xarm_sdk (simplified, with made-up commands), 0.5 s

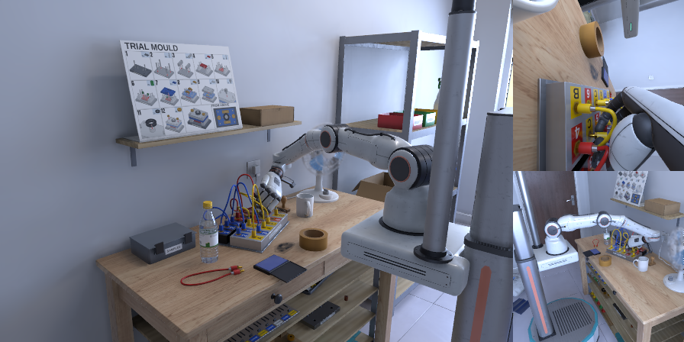R 716 -42 54, 34 59 -74, -83 56 7, 0, tips 18 52 155, 27 80 159, 9 64 89, -15 61 79, -31 59 72. Base. Camera -319 1084 641, 66 -71 -25, -74 -68 0
arm.set_servo_cartesian([716.1, -41.6, 54.2, 174.8, 42.2, -127.6])
arm.set_gripper_position(0)
arm.move_thumb(17.5, 51.7, 155.5)
arm.move_index(26.8, 79.7, 159.2)
arm.move_middle(9.0, 64.4, 88.9)
arm.move_ring(-14.6, 61.2, 79.1)
arm.move_little(-31.3, 59.2, 71.8)
base.move(0.0, 0.0, 0.0)

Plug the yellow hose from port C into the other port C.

arm.set_servo_cartesian([714.8, -50.0, 49.1, 174.1, 42.7, -128.3])
arm.move_thumb(25.6, 65.8, 149.0)
arm.move_index(28.8, 63.8, 150.9)
arm.move_middle(9.0, 64.3, 89.0)
arm.move_ring(-15.0, 61.7, 79.1)
arm.move_little(-30.6, 59.2, 72.0)
base.move(0.0, -0.1, 0.0)
